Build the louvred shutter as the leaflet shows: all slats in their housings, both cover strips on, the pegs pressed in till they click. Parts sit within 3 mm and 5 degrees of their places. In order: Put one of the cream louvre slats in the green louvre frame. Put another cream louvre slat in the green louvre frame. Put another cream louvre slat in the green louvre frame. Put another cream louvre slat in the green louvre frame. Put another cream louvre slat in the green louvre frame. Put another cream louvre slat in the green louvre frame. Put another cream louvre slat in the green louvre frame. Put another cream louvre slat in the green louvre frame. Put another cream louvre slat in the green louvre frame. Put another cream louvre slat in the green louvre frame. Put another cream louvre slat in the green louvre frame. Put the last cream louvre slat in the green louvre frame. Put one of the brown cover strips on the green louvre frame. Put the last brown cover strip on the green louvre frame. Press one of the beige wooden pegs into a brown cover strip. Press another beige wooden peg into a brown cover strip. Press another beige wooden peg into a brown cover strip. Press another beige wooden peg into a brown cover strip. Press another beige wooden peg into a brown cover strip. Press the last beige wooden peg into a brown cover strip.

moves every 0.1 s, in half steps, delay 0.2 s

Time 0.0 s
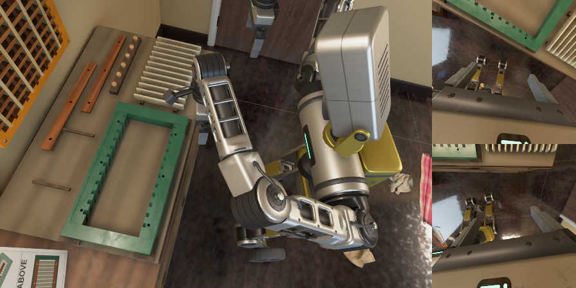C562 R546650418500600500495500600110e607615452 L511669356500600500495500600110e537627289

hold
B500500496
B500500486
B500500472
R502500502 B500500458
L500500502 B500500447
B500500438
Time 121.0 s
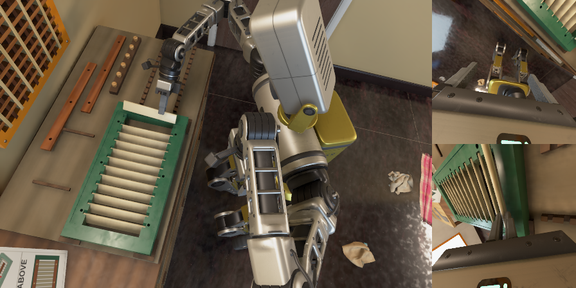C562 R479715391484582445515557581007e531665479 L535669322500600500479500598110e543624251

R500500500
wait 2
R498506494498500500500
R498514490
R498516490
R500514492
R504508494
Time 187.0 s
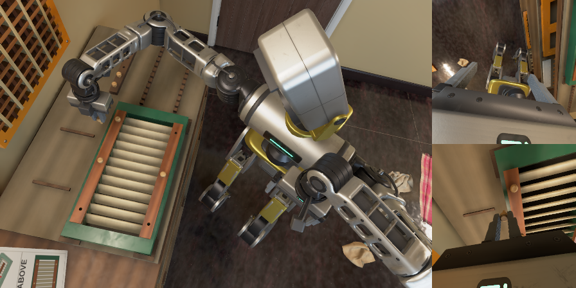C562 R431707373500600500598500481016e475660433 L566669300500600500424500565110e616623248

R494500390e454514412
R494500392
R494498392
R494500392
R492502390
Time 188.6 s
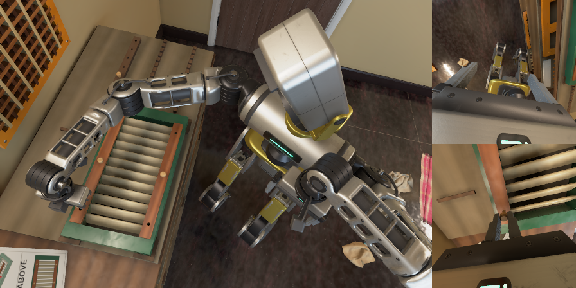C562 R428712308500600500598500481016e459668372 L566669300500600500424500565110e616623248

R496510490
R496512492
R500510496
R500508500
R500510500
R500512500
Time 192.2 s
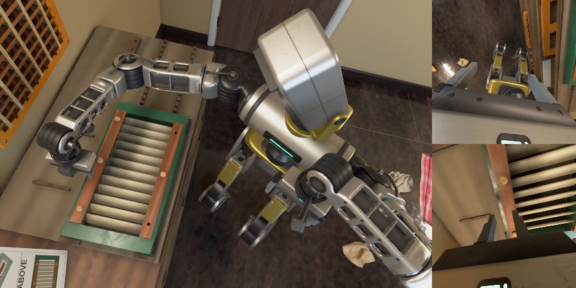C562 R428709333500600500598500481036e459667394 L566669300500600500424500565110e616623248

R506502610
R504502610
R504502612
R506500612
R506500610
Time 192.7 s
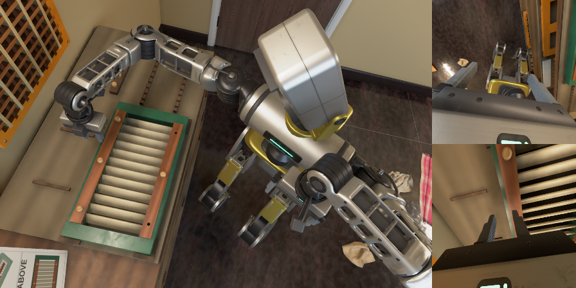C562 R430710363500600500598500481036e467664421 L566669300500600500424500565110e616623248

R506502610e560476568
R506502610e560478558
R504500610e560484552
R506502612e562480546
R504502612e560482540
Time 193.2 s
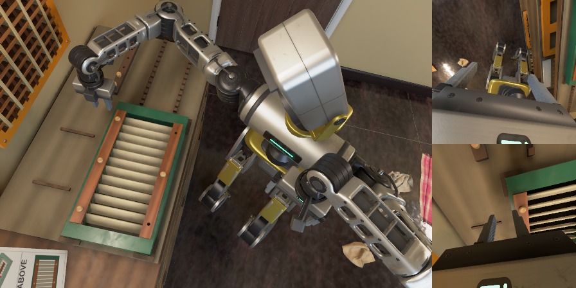C562 R431710393500600500598500482036e483657441 L566669300500600500424500565110e616623248

R506502610e554486532
R504504608e552490528
R506510604e544494522
R504516594
R502518572
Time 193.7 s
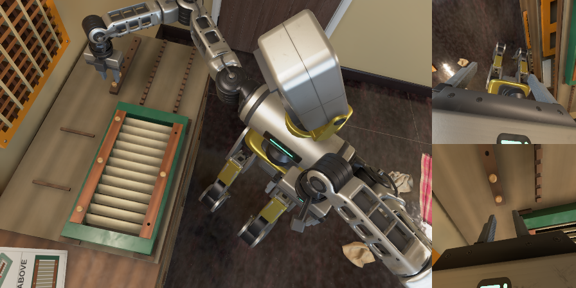C562 R433711423500600500598500482036e498653450 L566669300500600500424500565110e616624248

R502514546
R502508522
hold
hold
R500500500
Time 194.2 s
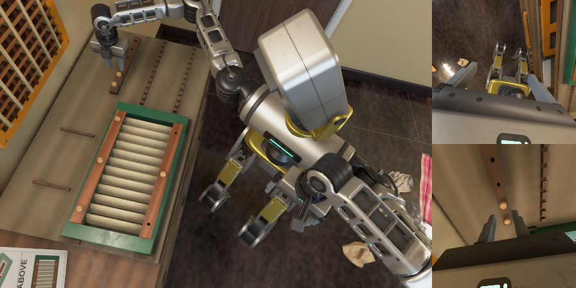C562 R434714437500600500598500482036e503652453 L567669300500600500424500565110e616623248

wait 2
R500514504
R500528508
R500538508
R502540506
R502536504
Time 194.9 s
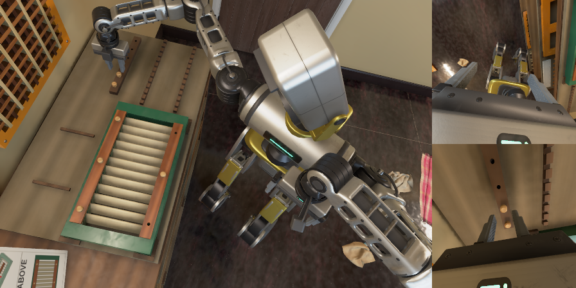C562 R434718438500600500598500481036e503653453 L566669300500600500424500565110e616623248

R500528502
R498518500
R500510500
hold
hold
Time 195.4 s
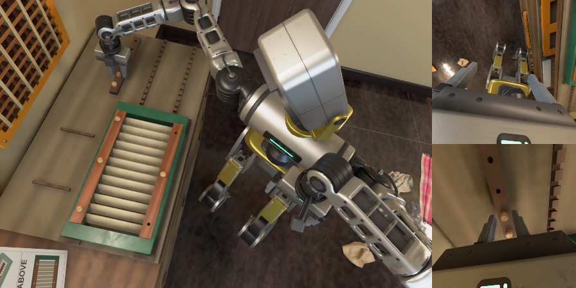C562 R434726439500600500598500482036e502654453 L566669300500600500424500565110e616623248

R500500500500502502464
hold
R500500500500500500500
hold
R500496500
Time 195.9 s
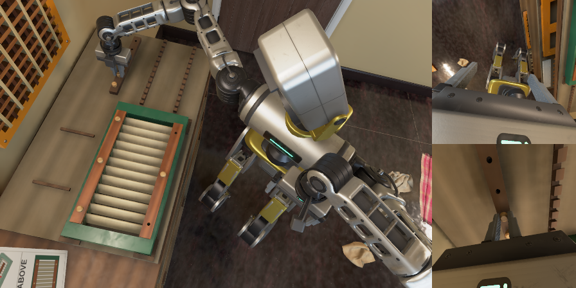C562 R434726439499600500598501481016e503654453 L567669300500600500424500565110e616623248

R500474500e504502502
R502450500e510498504
R502428492e512494504
R506422480
R516438450
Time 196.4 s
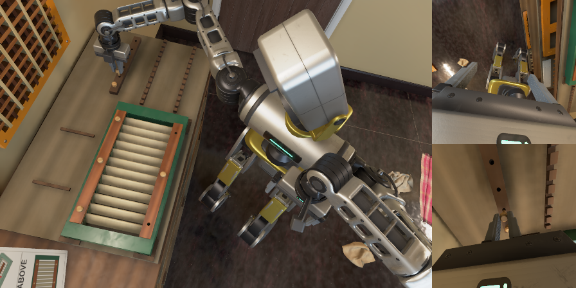C562 R434719438500600500598500481016e504653453 L566669300500600500424500565110e616624248

R526462420
R530484400
R532496394
R534500394e474510490
R534500394
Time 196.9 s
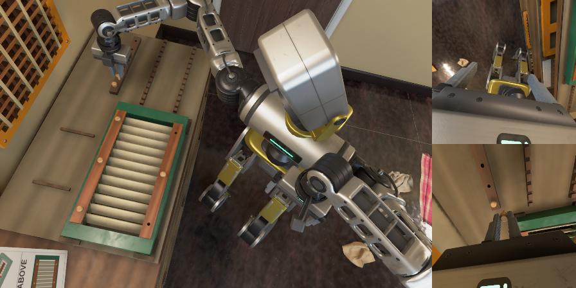C562 R440707420499600500598501481016e504651453 L567669300500600500424500565110e616623248

R532500392
R534502392
R534502394
R534500394
R532500394
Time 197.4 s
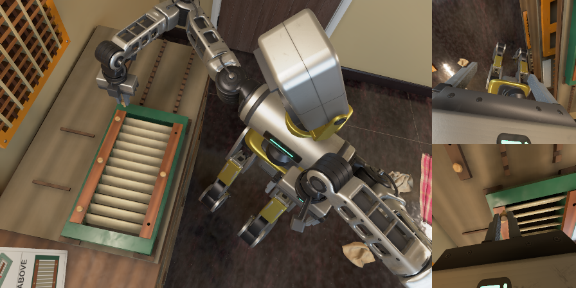C562 R449707391499600500598501481016e495653449 L566669300500600500424500565110e616623248

R532500394
R532500394
R534500394
R534500394
R534500394
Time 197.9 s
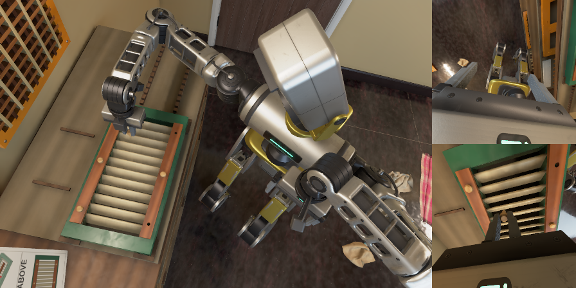C562 R458707362500600500598500481016e476659434 L566669300500600500424500565110e616623248

R534500394e448526390
R532500392
R532500392
R534500394
R534500394
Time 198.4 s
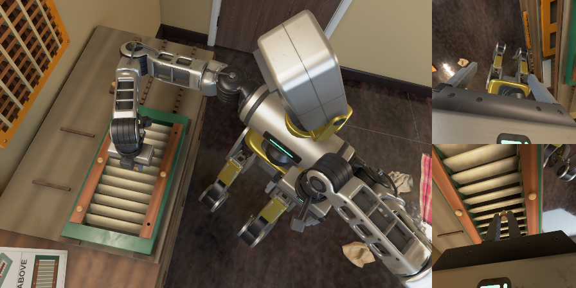C562 R467707333500600500598500481016e461667407 L566669300500600500424500565110e616624248

R534502396e496490394
R532510400e504484400
R528516410e510498414
R520522434
R512522460
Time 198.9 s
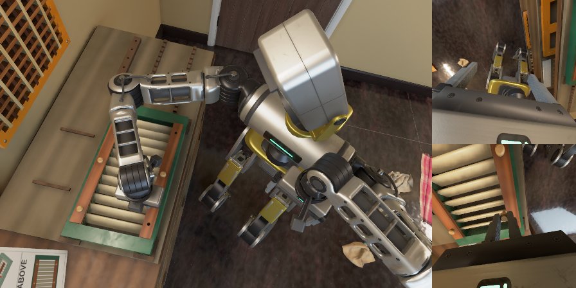C562 R476708306500600501598500481016e458668376 L567669300500600500424500565110e616623248

R504516484
hold
hold
R500500500
hold
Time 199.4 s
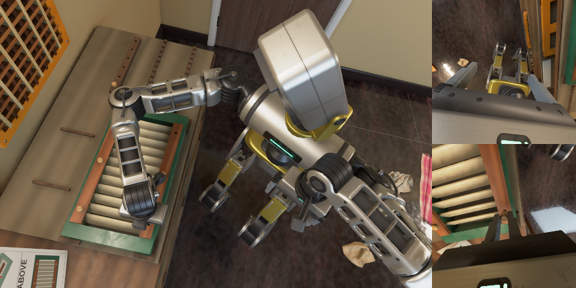C562 R478712298500600500598500481016e460670367 L566669300500600500424500565110e616623248

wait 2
R500504494
R500510490
R500512492
R500510498
R500508500
R500510500
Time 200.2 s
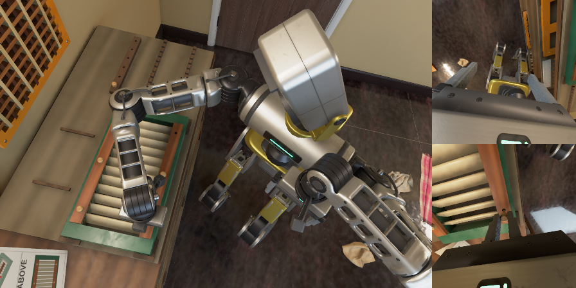C562 R478714297500600500598500481016e461671366 L566669300500600500424500565110e616623248

R500512500
R500510500
R500506500
hold
hold
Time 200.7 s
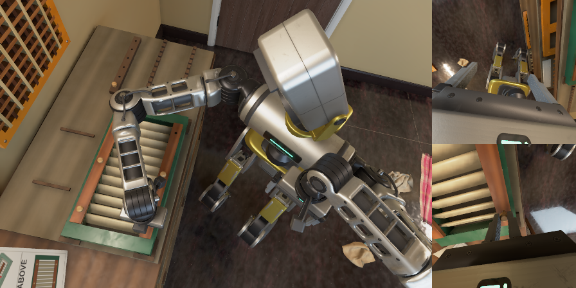C562 R478716297500600500598500481016e461672366 L566669300500600500424500565110e616623248

R500510500
R500518500
R500524500
R502526500
R502526500
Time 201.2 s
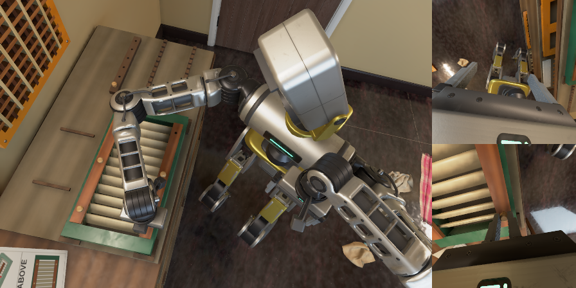C562 R478718297499600500598500481016e461672366 L567669300500600500424500565110e616623248

R502528500
R502526500
hold
R502512500
R502506500
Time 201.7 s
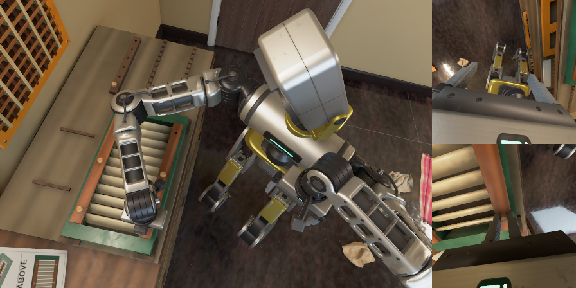C562 R477721297499600500598501481016e461674367 L567669301500600500424500565110e616623248

R502502500
R502498500
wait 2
R502498500500500500519
R502496500
R502482500
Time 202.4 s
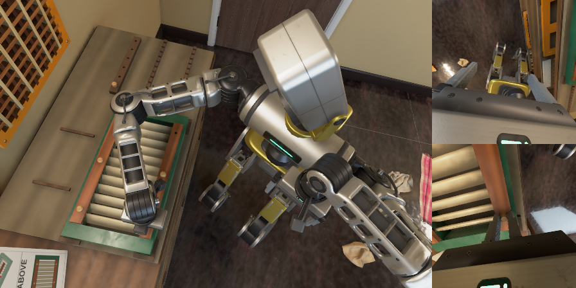C562 R477721297500600500598500481017e461674366 L566669300500600500424500565110e616623248

R500464500
R498446500
R498440500
R500450500
R500466500e500476494
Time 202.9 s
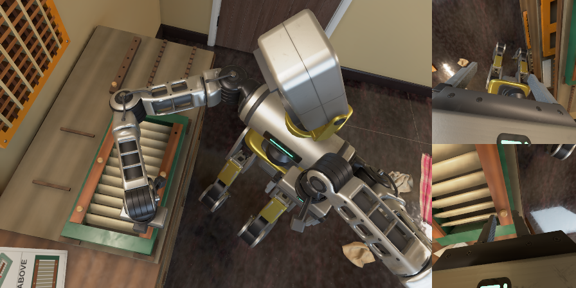C562 R478714297499600500598500481036e461671366 L566669300500600500424500565110e616623248

R500482500e500482496
Re500492498
hold
hold
B500500499
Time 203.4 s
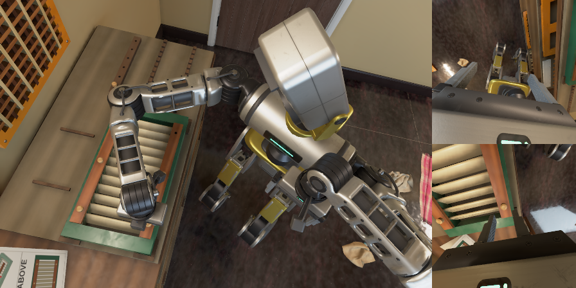C562 R478706297499600500598500481036e461666365 L567670300500600500424500565110e616623248

B500500492
B500500480
B500500465
R498500502 B500500452
B500500442
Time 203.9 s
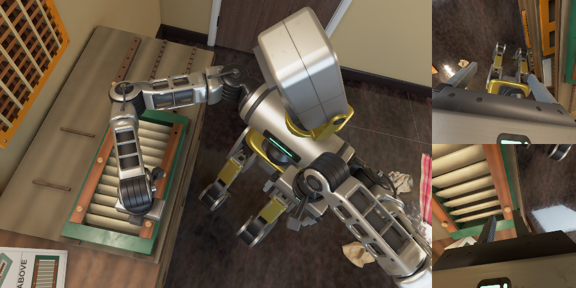C562 R475706301499600500597501477036e461666368 L564669301500600500427500568110e613623247

L498500502 B500500434
R500500502 B500500428
B500500426
B500500427
B500500431
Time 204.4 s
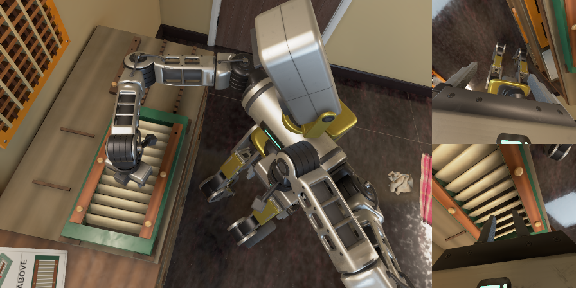C562 R465706328499600500589500455036e466666395 L551669307500600500445500584110e587623243

B500500438
B500500448
R500500498 B500500459
L500500498 B500500473
R500500498 B500500487
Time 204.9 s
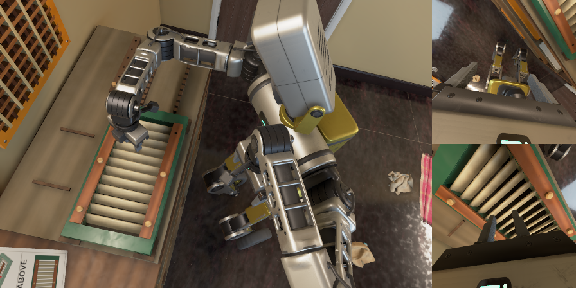C562 R461706356500600500576500435036e479666423 L540669316500600500466500594110e559623246

R500500496 L502500498
hold
R500500500
hold
hold
